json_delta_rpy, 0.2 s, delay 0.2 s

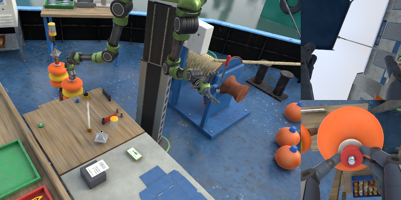R 101 -685 871, 1 2 -100, 40 92 2, 33, tips 0 -25 144, 12 24 146, -12 24 146. L 403 523 1431, 59 55 59, 43 40 -81, 126, tips 0 75 145, 12 -74 147, -12 -74 147. Base. Camera 1544 608 2178, -73 -28 -63, -42 90 10

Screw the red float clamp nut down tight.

{"right": {"position": {"x": -0.3, "y": 0.0, "z": -0.2}, "rotation": {"roll": -0.1, "pitch": 0.0, "yaw": -23.9}, "grip": 0.14, "thumb": {"thumb_x": 0.0, "thumb_y": -1.0, "thumb_z": 0.0}, "index": {"index_x": 0.0, "index_y": 1.2, "index_z": -0.1}, "middle": {"middle_x": 0.0, "middle_y": 1.7, "middle_z": 0.1}}}
